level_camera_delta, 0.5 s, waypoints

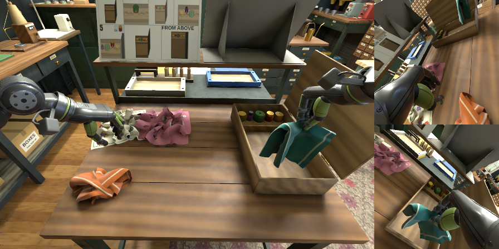R 311 291 353, -1 100 1, -6 -1 100, 0, tips 14 35 124, 21 51 126, 2 49 126, -13 47 121, -28 49 110. L -219 361 362, 7 100 7, -77 10 -63, 26, tips 16 -26 124, 21 -67 126, 4 -67 125, -13 -68 122, -28 -70 109. Base. Head 0 40. Camera 537, 1 65 76, 100 -1 0

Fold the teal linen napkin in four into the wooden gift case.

R522570509500509500500t505531486i499482492m503490494r500500500l500500500 L500500500500500500501t500500500i500500500m500500501r500500500l500501500 B500500500
